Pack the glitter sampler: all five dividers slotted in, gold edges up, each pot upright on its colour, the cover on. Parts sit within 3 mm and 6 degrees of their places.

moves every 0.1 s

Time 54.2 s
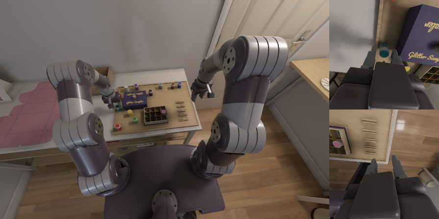C559 R548646357500600500591500541044e545541306 L420676362500600500599500512044e432564319

L500504499
hold
hold
L500499499500500500479
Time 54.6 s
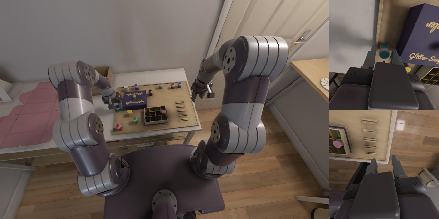C559 R548646357500600500591500541044e545541306 L420677362500600500599500512044e432565320

hold
hold
hold
L501497499
L501488499500500500495
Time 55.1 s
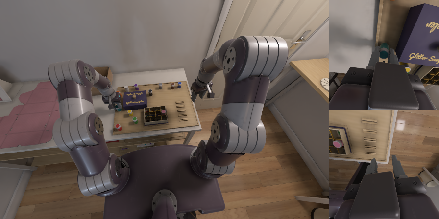C559 R548646357500600500591500541044e545541306 L420676362500600500599500512028e432565319

L502477499
L510465496
L521458492
L535464489
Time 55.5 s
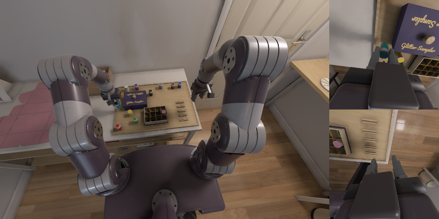C559 R548646357500600500591500541044e545541306 L425663361500600500599500512027e436556313

L546475486
L552485484
L553492484
L554497484
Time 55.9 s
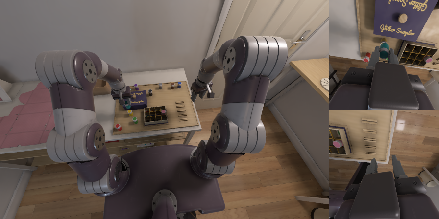C559 R548646358500600500591500541044e544541306 L445656355499600500599501512027e447548306

L554501484
L551504484
L547507485
L533512489
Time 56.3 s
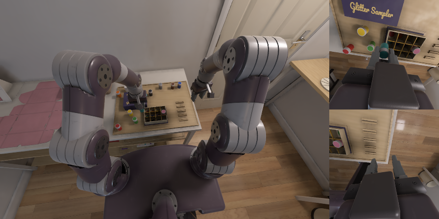C559 R548646358500600500591500541044e544541306 L464657349499600500599501512027e458547304

L519516494
L508517497
L502516498
L500509499
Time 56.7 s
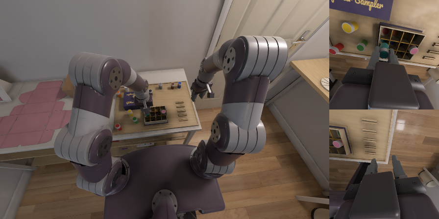C559 R548646358500600500591500541044e544541306 L471664347499600500599501512027e461551307

hold
hold
L499502499501500500500
L498506500501500501500
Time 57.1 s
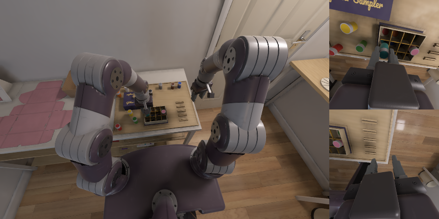C559 R548646358500600500591500541044e544541306 L471666347500600500599500512027e461552307

L498518500
L499527500
L499522499
L500510500
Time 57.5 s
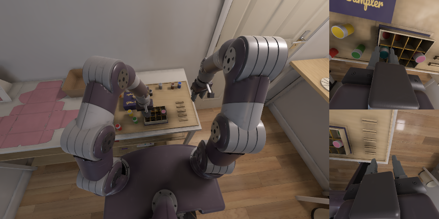C559 R548646358500600500591500541044e544541306 L471675347498600500599501512027e463557312

L500503499
hold
hold
hold
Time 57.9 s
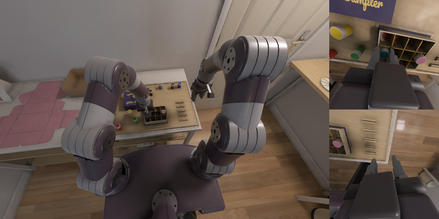C559 R548646358500600500591500541044e544541306 L471675348498600501599502512027e463558313

L500499500500500500500
hold
hold
L499499498
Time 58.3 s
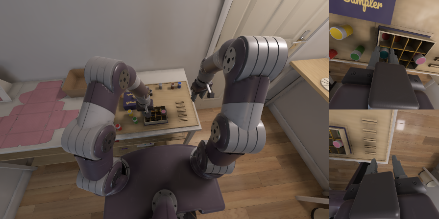C559 R548646358500600500591500541044e544541306 L471675348498600501599502512027e463558313

L499500498500500500517
hold
hold
hold
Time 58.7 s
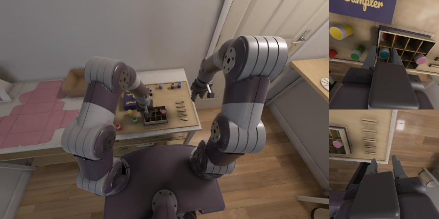C559 R548646358500600500591500541044e544541306 L471675348498600501599502512044e463558313

L500498499
L500492499
L499484498
L489480493500502500500
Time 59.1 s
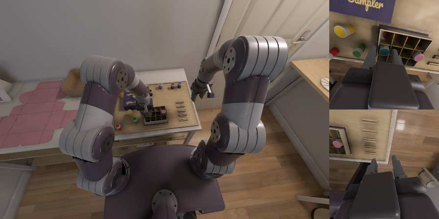C559 R548646357500600500591500541044e544541306 L471672347498600501599502512044e462555311

L474481486500505500500
L461485481500507499500
L454491478500508500500
L451495476499507500500
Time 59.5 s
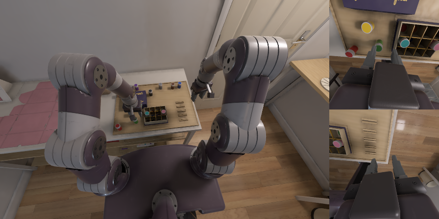C559 R548646358500600500591500541044e545541306 L454666340500600501600500501044e453549304

L450497475499507500500
L450500476499508501500
L451502476500508501500
L458505479500507501500
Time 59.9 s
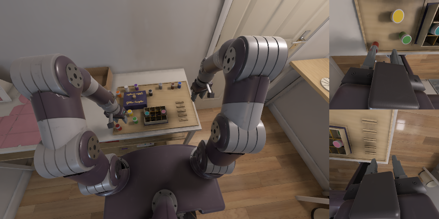C559 R548646358500600500591500541044e545541306 L434666330501600501599499490044e441546299

L468507484499506501500
L481510490
L492511496
L498508499
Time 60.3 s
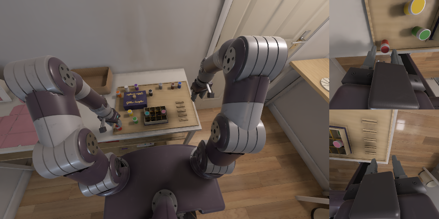C559 R548646358500600500591500541044e545541306 L427670327501600500599499486044e436548300

L500503499
hold
hold
L502507499
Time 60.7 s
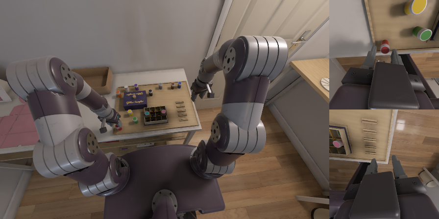C559 R548646358500600500591500541044e545541306 L427671327500600500599500486044e435549301

L503514500501501500500
L502513500
L501508499
L500504499
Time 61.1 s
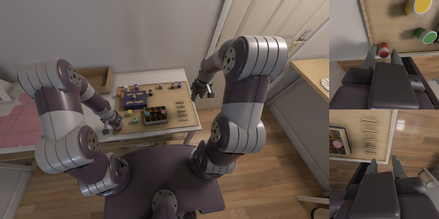C559 R548646358500600500591500541044e545541306 L428676327500600500599500485044e435553304

hold
L500499499
L500499499500500500479
hold
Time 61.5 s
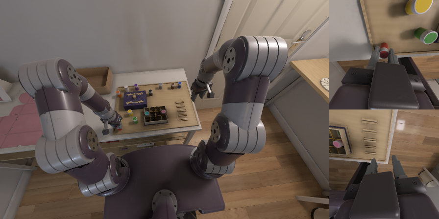C559 R548646358500600500591500541044e545541306 L428677327500600501599500485028e435553305

hold
hold
L500498500500500501495
L501490500
L504481501500500500500
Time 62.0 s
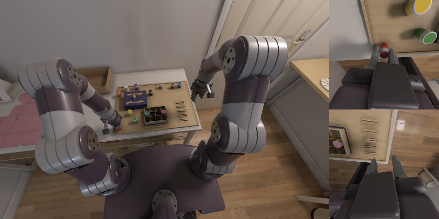C559 R548646358500600500591500541044e545541306 L428675327499600501599501485027e435552303

L516474509
L528471518
L536475524
L540481526
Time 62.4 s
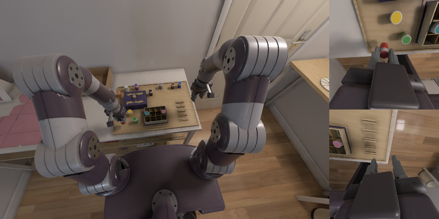C559 R548646358500600500591500541044e545541307 L438664334499600500599501485027e443546300

L542485528
L542488528
L543491529
L542493528
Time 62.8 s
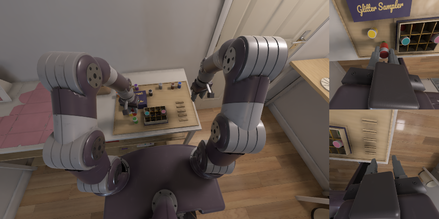C559 R548646358500600500591500541044e545541306 L453659344499600500599501485027e453547303

L539496526
L534500523
L523507515
L511513507
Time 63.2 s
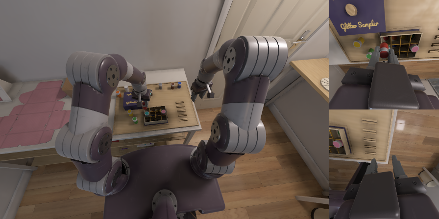C559 R547646358500600500591500541044e544541306 L469659355499600500599501485027e459551308

L504516502
L501514500500499499500
L500508499
hold
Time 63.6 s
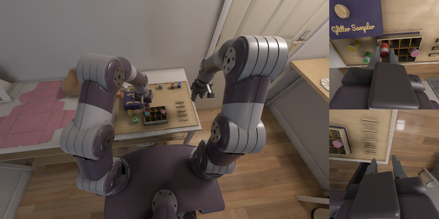C559 R548646357500600500591500541044e544541306 L470665356500600500599500486027e461555311

hold
L499499499
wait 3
L499499499
hold
hold
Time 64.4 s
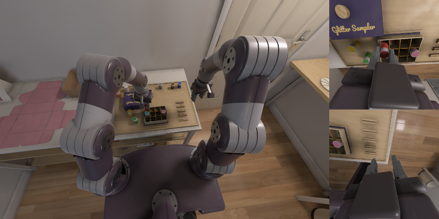C559 R548646358500600500591500541044e544541306 L470665356500600500599500486027e460555312

hold
L500501499
L500506499
L499518499
L499527499
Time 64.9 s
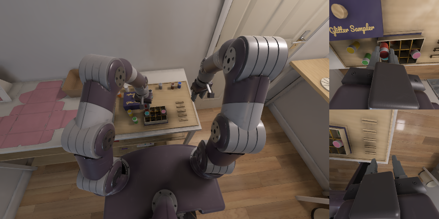C559 R548646358500600500591500541044e544541306 L470669356500600499599500486027e461557314

L500521500
L500510500
L500503498
hold
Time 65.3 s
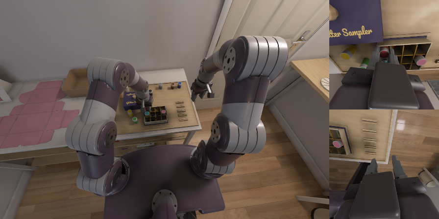C559 R548646357500600500591500541044e544541306 L470675356500600500599500486027e461561316

hold
hold
L499500500500500500517
hold
